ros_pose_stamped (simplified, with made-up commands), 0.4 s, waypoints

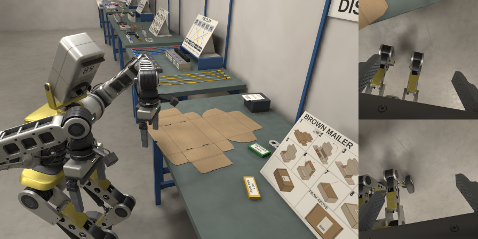R 328 -373 209, 0 0 -100, 0 -100 0, 110. L 397 -73 211, 0 0 -100, 0 -100 0, 110. Base. Camera 666 -846 724, -18 86 -48, 98 22 1
right_pose: {position: {x: 0.3275, y: -0.3733, z: 0.2088}, orientation: {x: 1.000, y: 0.000, z: 0.000, w: 0.000}}
right_gripper: {position: 0.1100}
left_pose: {position: {x: 0.3974, y: -0.0728, z: 0.2107}, orientation: {x: 1.000, y: 0.000, z: 0.000, w: 0.000}}
left_gripper: {position: 0.1100}
base: {forward: 0.0000, left: 0.0000, turn_left: 0.000}

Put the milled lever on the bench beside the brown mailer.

right_pose: {position: {x: 0.3268, y: -0.3733, z: 0.2090}, orientation: {x: 1.000, y: -0.001, z: 0.000, w: 0.000}}
left_pose: {position: {x: 0.3973, y: -0.0727, z: 0.2107}, orientation: {x: 1.000, y: 0.000, z: 0.000, w: 0.000}}
base: {forward: 0.1044, left: 0.0133, turn_left: 0.246}
